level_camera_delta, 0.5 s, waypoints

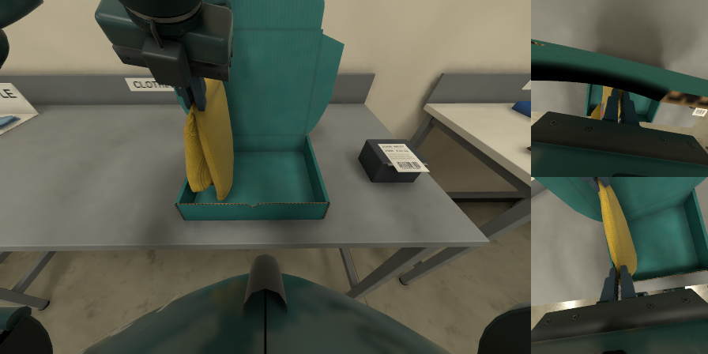R -106 115 279, -15 86 48, 99 17 1, 6. L -110 110 442, 10 99 10, 99 -10 1, 6. Base. Head 0 45. Camera 380, 0 71 71, 100 0 0

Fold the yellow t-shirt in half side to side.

R479524500500500500499 L479524500501500499499 B500500500
